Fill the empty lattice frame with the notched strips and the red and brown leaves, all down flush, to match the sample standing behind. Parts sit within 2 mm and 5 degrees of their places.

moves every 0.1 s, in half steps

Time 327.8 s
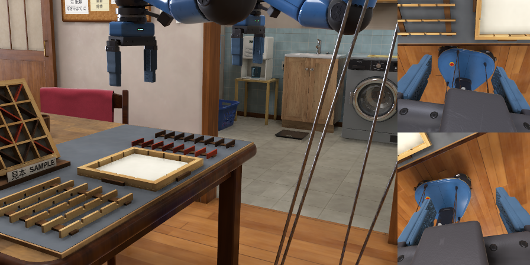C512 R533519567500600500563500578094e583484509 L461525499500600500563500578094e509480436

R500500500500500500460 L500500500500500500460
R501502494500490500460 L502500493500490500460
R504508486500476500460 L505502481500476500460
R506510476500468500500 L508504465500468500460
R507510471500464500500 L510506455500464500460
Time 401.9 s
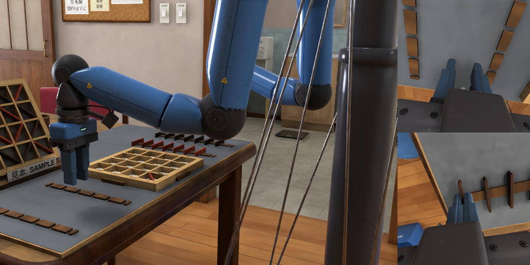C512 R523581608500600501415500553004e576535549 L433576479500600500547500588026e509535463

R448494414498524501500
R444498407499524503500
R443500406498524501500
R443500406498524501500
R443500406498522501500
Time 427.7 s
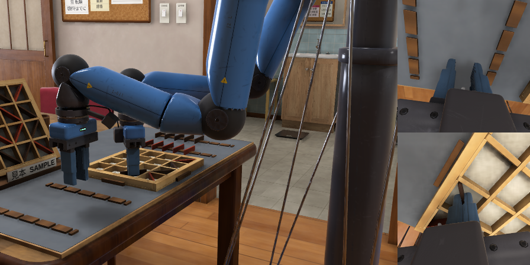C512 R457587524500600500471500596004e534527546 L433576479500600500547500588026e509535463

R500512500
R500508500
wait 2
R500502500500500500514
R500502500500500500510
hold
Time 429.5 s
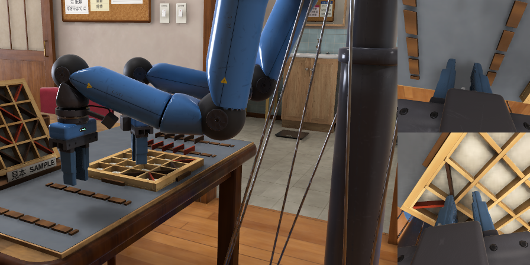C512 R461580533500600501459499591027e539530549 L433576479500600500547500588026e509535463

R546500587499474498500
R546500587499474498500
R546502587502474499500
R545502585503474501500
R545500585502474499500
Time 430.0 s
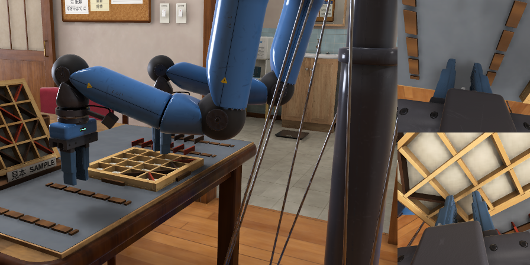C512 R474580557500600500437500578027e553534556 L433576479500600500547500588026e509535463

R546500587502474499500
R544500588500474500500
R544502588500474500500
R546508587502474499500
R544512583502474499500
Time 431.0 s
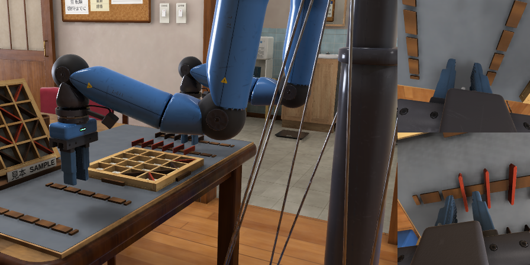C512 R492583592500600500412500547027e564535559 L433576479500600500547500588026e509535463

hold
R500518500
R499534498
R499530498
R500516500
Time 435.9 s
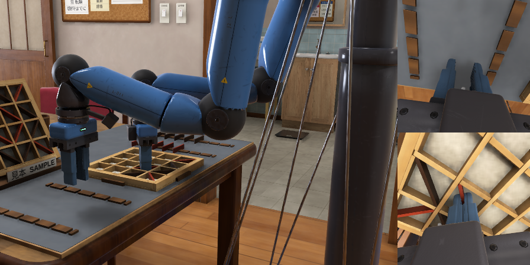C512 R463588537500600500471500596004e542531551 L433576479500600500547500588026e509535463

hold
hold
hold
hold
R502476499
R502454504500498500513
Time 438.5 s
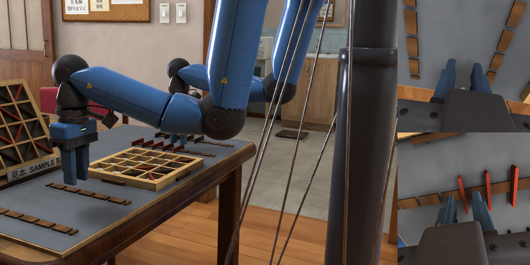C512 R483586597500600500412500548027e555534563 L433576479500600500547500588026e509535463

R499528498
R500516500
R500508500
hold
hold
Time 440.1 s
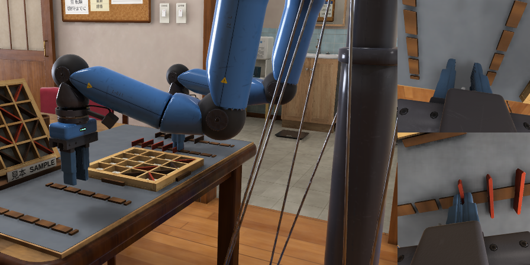C512 R483589596500600500412500548004e555534563 L433576479500600500547500588026e509535463

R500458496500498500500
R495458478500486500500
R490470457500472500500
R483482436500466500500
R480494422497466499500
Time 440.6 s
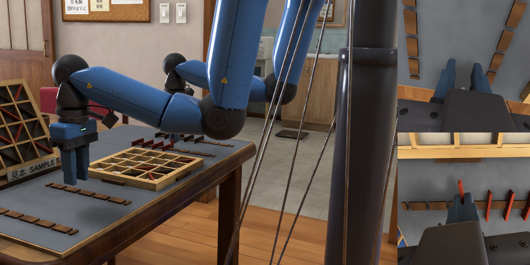C512 R480580585500600501404500528004e555534561 L433576479500600500547500588026e509535463

R479498416497464499500
R476500415500464500500
R475500413500464500500
R478500414498464501500
R478504414498464501500
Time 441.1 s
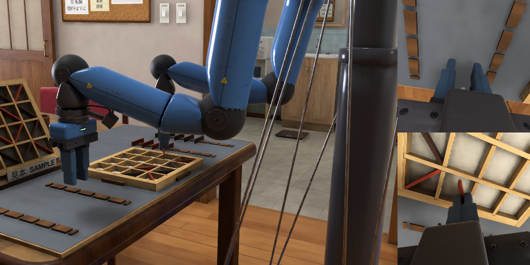C512 R473581561500600501400500493004e553534557 L433576479500600500547500588026e509535463

R478510419498466501500
R482510439498470501500
R489510460498474501500
R497506481
R500502496500496500500
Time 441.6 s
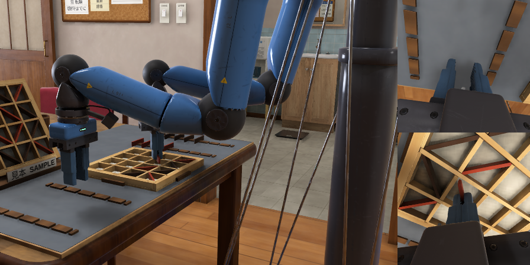C512 R470583549500600500404500472004e549533554 L433576479500600500547500588026e509535463

hold
hold
R500506500
R502514499
R504518498
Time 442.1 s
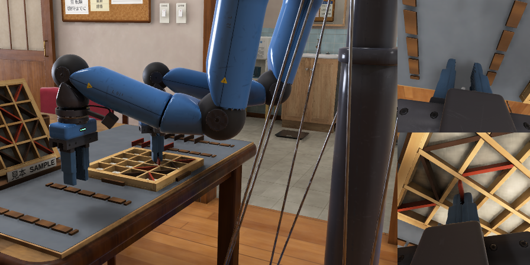C512 R470585549500600500404500471004e550533554 L433576479500600500547500588026e509535463

R502518499
R500516500
R500512500
hold
R500502500
hold
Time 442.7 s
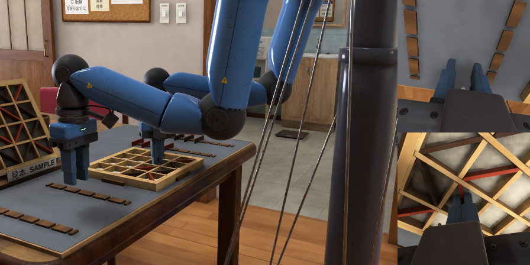C512 R470588549500600501404500471004e550533554 L433576479500600500547500588026e509535463

hold
R500502500499500498514
R500502500499500498510
hold
hold
hold
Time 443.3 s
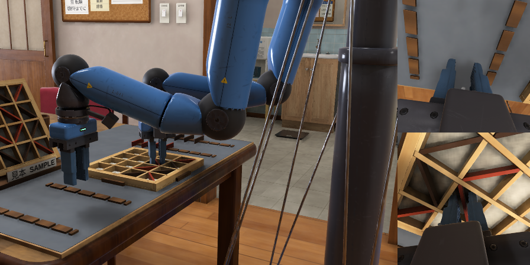C512 R470589549500600501404501471018e550533554 L433576479500600500547500588026e509535463

hold
hold
hold
R500476500
R502456504500502500513
R509462525500510500500
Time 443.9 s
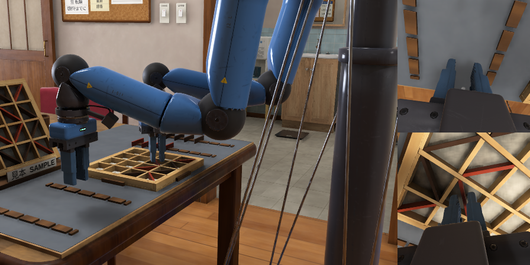C512 R470584549500600500404500472014e549533554 L433576479500600500547500588026e509535463

R518476549500520500500
R530488575500524500500
R536496594500526500500
R538500602500526500500
R537500601500526500500
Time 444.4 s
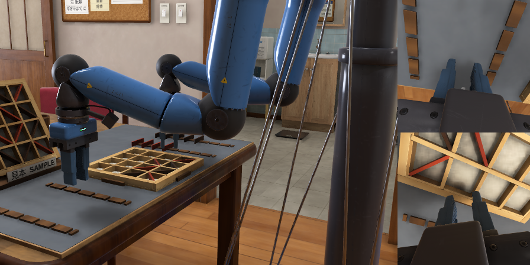C512 R478580571500600500400500494027e556534558 L433576479500600500547500588026e509535463

R537500601502526499500
R537500601502526499500
R538500602502526499500
R536500603502528499500
R536500603502528499500
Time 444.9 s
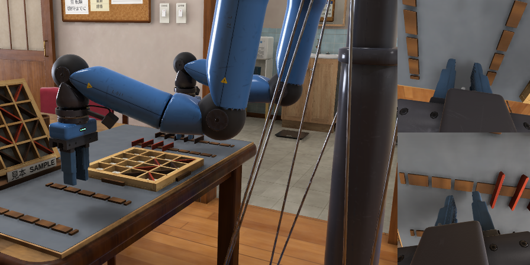C512 R489580599500600499402500520027e559535562 L433576479500600500547500588026e509535463

R538502602503526501500
R536506603503526501500
R535512597502526499500
R525512575502522499500
R517510548502518499500
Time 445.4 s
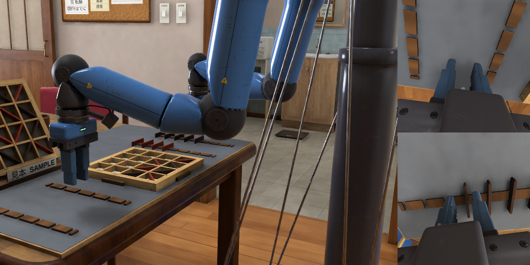C512 R499583624500600500410500543027e556533570 L433576479500600500547500588026e509535463

R509506525502512499500
hold
hold
hold
R497516499
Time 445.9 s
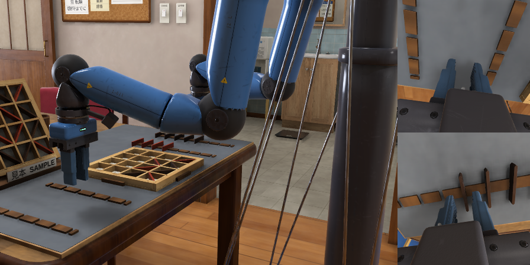C512 R500583627500600500412500548027e556533571 L433576479500600500547500588026e509535463

R496532497
R499530498
R500518500
hold
hold
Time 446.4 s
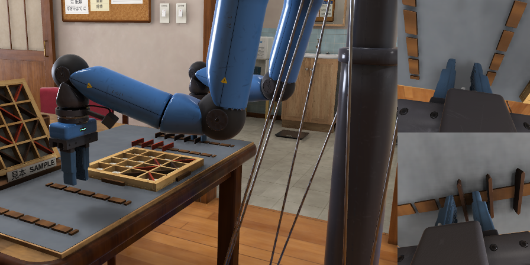C512 R499589627500600500412500548027e556533571 L433576479500600500547500588026e509535463

R502500499500500500473
hold
hold
hold
hold
hold
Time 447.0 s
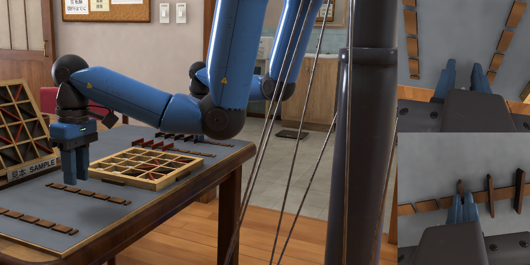C512 R500589627500600500412500548004e556533570 L433576479500600500547500588026e509535463

hold
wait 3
R500478500
R498458496500498500500
R491458475500488500500
R484468450500476500500
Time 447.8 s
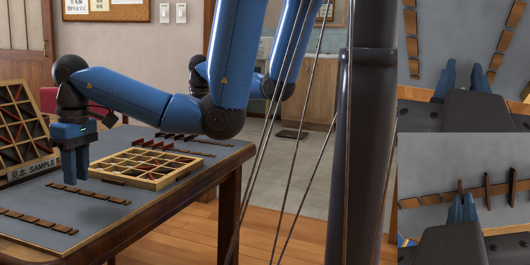C512 R499583625500600500410500544004e556533570 L433576479500600500547500588026e509535463

R476482427500472500500
R469492410498470501500
R466498402498470501500
R465500400500470500500
R465502400499468498500
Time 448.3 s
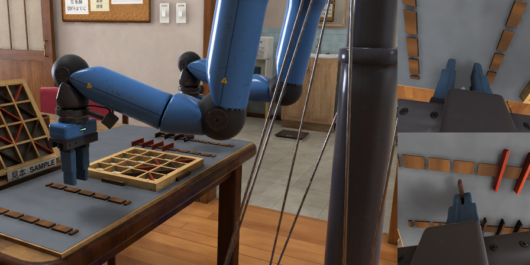C512 R490580600500600501401500517004e559535562 L433576479500600500547500588026e509535463

R466502402497470499500
R466500402498470501500
R465500400498470501500
R465506400498470501500
R467510404498470501500
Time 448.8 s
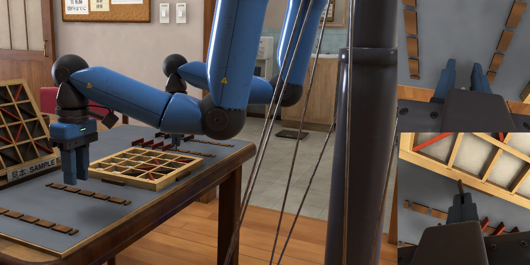C512 R481581573500600501401500487004e558535558 L433576479500600500547500588026e509535463

R476512427498474501500
R484510454498478501500
R490506478498488501500
hold
hold
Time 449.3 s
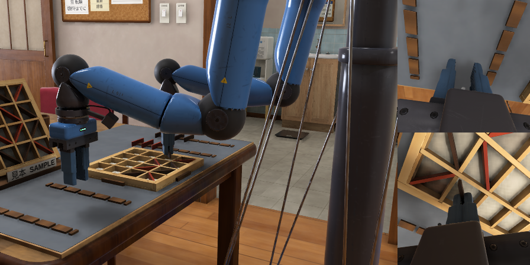C512 R477583561500600500404500472004e556534557 L433576479500600500547500588026e509535463

hold
R500506500
R500514500
R502516499
R502516499
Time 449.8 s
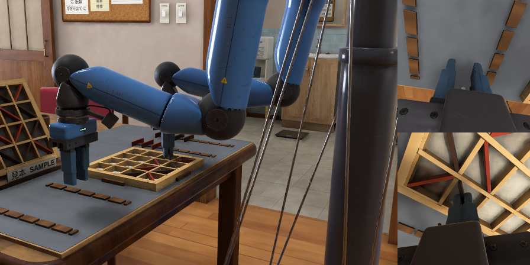C512 R477586561500600500404500472004e556535557 L433576479500600500547500588026e509535463

R500516500
R500514500
R500508500
hold
hold
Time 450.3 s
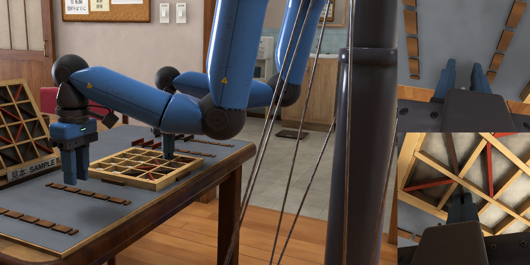C512 R477588561500600500404500472004e557535557 L433576479500600500547500588026e509535463

R500502500500500500514
R500502500500500500510
hold
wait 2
R500498500
hold
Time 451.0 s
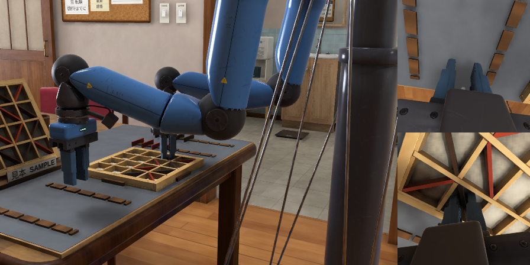C512 R477589561500600500404500472014e557535557 L433576479500600500547500588026e509535463

hold
hold
R500476500
R500456504500502500513
R505462525500512500500
R510476552499522498500
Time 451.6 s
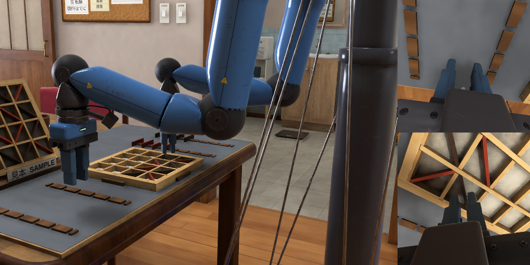C512 R477582564500600500403500476014e556535557 L433576479500600500547500588026e509535463

R517488580499528498500
R518496600500530500500
R522500607500530500500
R521500607502530499500
R520500606502530499500
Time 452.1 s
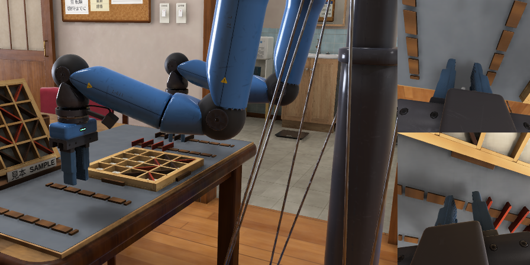C512 R482580587500600499400500501027e556534562 L433576479500600500547500588026e509535463

R521500605503530501500
R521500607503530501500
R521502607502530499500
R521506609502530499500
R520512603500530500500
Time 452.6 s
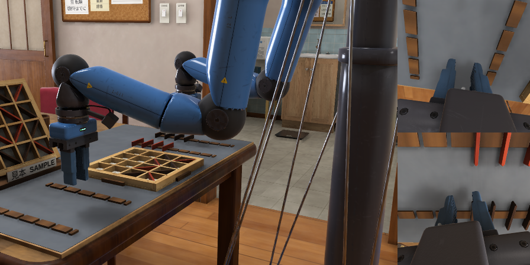C512 R488581617500600500405500530027e551532571 L433576479500600500547500588026e509535463

R516512578500528500500
R509510550502522499500
R504506523502512499500
R501500506
hold
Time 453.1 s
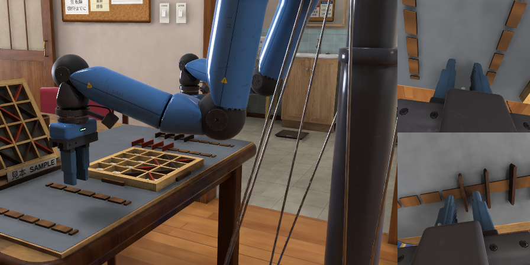C512 R491583632500600499412500548027e548530577 L433576479500600500547500588026e509535463

R500500500
R500504500
R499518498
R499530498
R499528498
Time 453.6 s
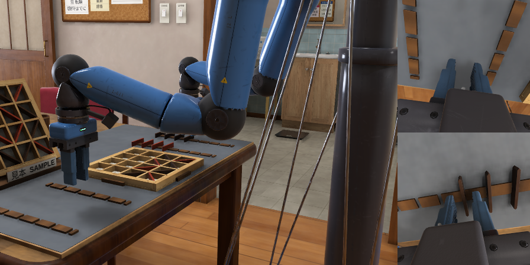C512 R491587632500600500412500547027e548530577 L433576479500600500547500588026e509535463

R499516498
R500506500
hold
R500500500
R500500500500500500473
hold
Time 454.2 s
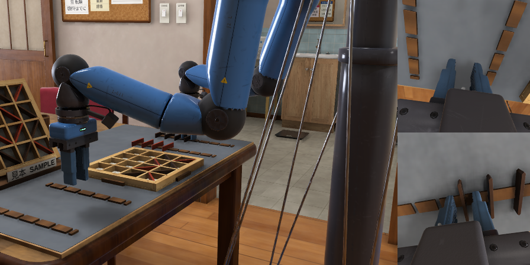C512 R491590632500600500412500547027e548530577 L433576479500600500547500588026e509535463

hold
hold
hold
hold
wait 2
R500478500
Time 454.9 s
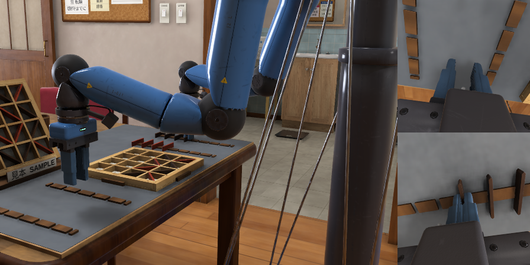C512 R491589632500600500412500547004e548530577 L433576479500600500547500588026e509535463

R498458496500498500500
R490458478500492500500
R481468453500486500500
R469482432500482500500
R463494416500482500500
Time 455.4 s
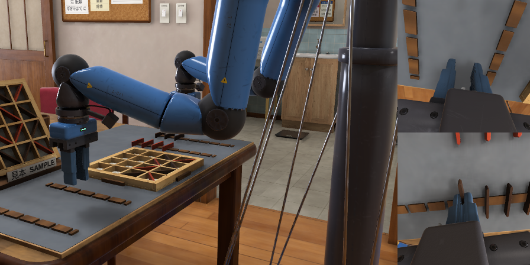C512 R486580623500600500408500539004e548531573 L433576479500600500547500588026e509535463

R459500409500482500500
R459500409500480500500
R460500410498480501500
R460500410498482501500
R459500409498482501500
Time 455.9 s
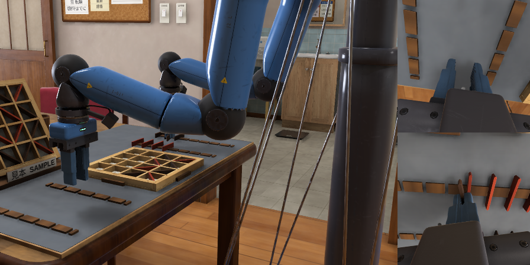C512 R476580600500600501403500523004e548532566 L433576479500600500547500588026e509535463

R459500409498482501500
R459500409498480501500
R459498409500480500500
R460500410500482500500
R460500410498482501500
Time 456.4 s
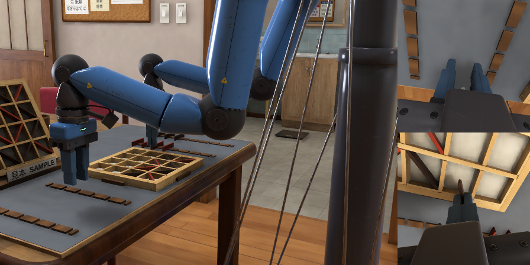C512 R463580572500600501400500503004e542531560 L433576479500600500547500588026e509535463

R460500410498482501500
R457498410498482501500
R460498410500480500500
R460500410500480500500
R459504409498482501500
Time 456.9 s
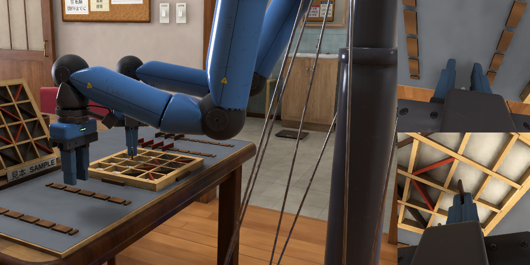C512 R452581546500600501401500484004e531527553 L433576479500600500547500588026e509535463

R462508414498482501500
R470510434498484501500
R481510458498486501500
R491504480
R497500495500498500500
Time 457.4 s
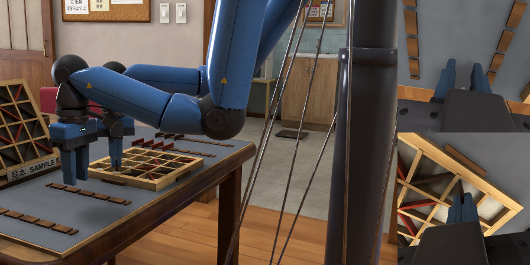C512 R445583531500600500404500472004e523522546 L433576479500600500547500588026e509535463

hold
hold
hold
hold
R503506501
R503514501
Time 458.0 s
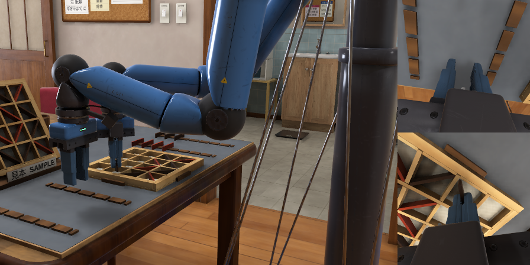C512 R445584531500600500404500471004e523522546 L433576479500600500547500588026e509535463

R502518499
R500516500
R500514500
R500514500
R500508500
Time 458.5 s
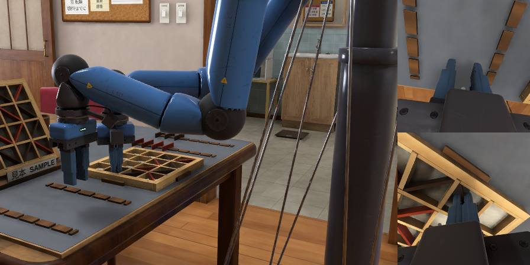C512 R445588531500600500404500471004e523522546 L433576479500600500547500588026e509535463

hold
hold
R500502500500500500514
R500502500500500500510
hold
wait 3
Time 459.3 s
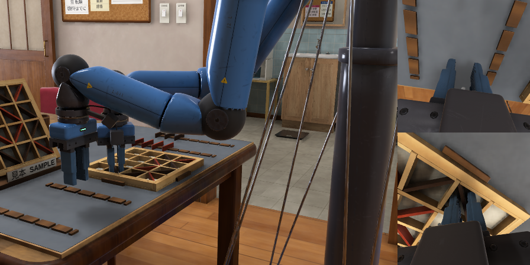C512 R445589531500600500404500471014e523522546 L433576479500600500547500588026e509535463

hold
hold
R500476500
R502456504500502500513
R510460522500510500500
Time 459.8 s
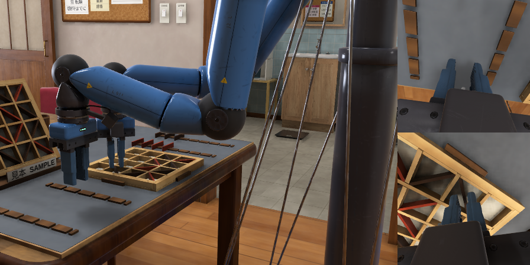C512 R445584531500600500404500472014e523522547 L433576479500600500547500588026e509535463

R518476545500520500500
R529490569500524500500
R536496585500526500500
R539500591500526500500
R538500589500526500500
